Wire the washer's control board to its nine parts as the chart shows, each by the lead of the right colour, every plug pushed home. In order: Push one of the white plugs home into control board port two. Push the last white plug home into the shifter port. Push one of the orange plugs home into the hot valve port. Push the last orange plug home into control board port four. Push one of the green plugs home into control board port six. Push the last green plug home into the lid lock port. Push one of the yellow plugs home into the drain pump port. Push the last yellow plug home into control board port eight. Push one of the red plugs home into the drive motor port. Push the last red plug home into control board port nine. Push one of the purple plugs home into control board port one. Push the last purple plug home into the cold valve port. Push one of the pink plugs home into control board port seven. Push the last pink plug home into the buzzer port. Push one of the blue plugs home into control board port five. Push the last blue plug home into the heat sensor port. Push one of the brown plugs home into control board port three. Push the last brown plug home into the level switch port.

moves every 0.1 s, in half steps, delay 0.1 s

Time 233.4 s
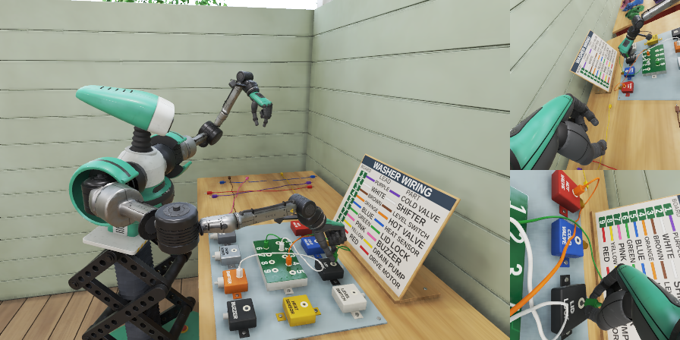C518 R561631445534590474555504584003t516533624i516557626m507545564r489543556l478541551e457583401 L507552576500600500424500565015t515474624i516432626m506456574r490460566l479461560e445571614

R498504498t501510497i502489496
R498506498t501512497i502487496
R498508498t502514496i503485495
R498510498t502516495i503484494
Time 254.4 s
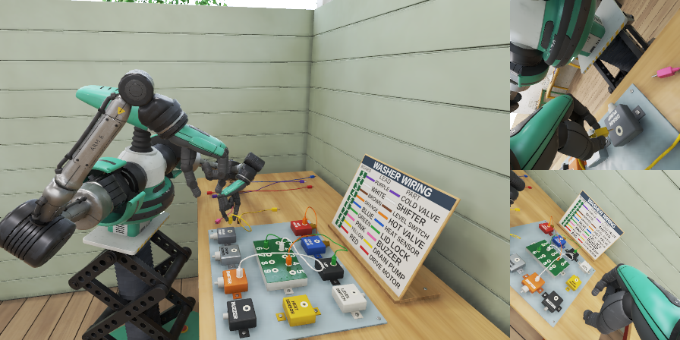C518 R478552386500600500592500540015t515526625i515568625m507544574r490540566l478539559e403567368 L477624490508591459598500521004t516468625i516443625m507455563r490457556l478458551e469609583

L500514500
L500508500
hold
hold
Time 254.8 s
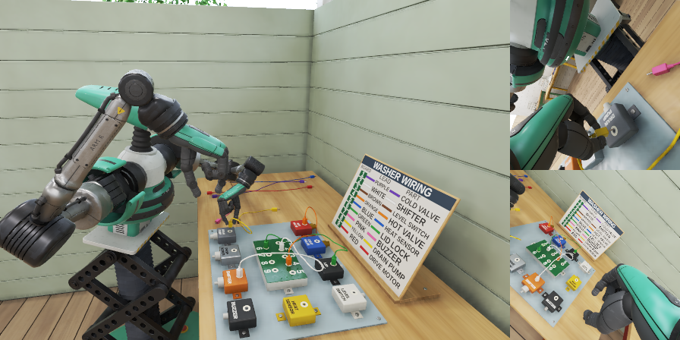C518 R478552386500600500592500540015t515526625i515568625m507544574r490540566l478539559e403567368 L477627490508591459598500520004t516468625i516443625m507455563r490457556l478458551e469610583

hold
L500500498500502498500
L501502494501502496500
L501504494
L499506494
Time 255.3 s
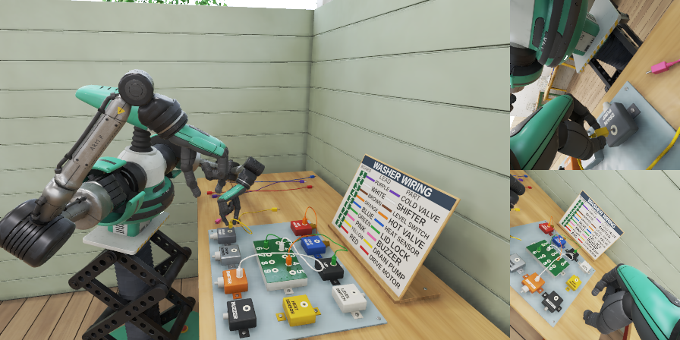C518 R478552386500600500592500540015t515526625i515568625m507544574r490540566l478539559e403567368 L477627489509591459598499519004t516468625i516443625m507455563r490457556l478458551e469610582

L497508493
L497508493
L499506496
L500504500
